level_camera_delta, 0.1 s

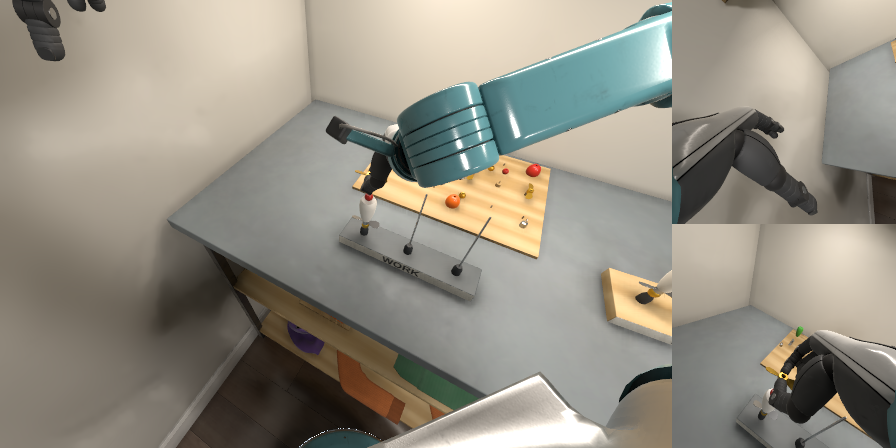R 55 309 347, -33 92 19, 38 -6 92, 2, tips 18 34 106, 19 56 108, 6 45 63. L -223 73 287, -14 99 -1, 27 2 -96, 96, tips 15 12 123, 21 -106 124, 4 -106 125. Base. Head -19 50. Camera 1319, 0 77 64, 100 0 0

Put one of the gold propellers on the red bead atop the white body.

R500520500500500500498t500505498i501493496m500500500 L500500500 B500500500 E501500
